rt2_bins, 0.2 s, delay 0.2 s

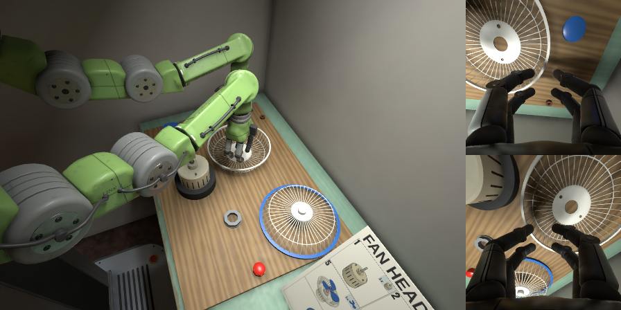R 581 113 890, 0 0 -100, 74 67 0, 28, tips 18 -22 147, 18 22 147, -18 22 147, -18 -22 147. L 652 297 889, 0 0 -100, -12 99 0, 28, tips 18 22 147, 18 -22 146, -18 -22 146, -18 22 146. Base. Camera 375 -378 1505, 22 60 -76, 93 -36 -1

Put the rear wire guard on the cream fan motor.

0 117 122 128 130 128 144 198 128 128 128 128 128 128 128 128 128 128 128 128 124 127 128 128 128 100 198 128 128 128 128 128 128 128 128 128 128 128 128 128 128 128
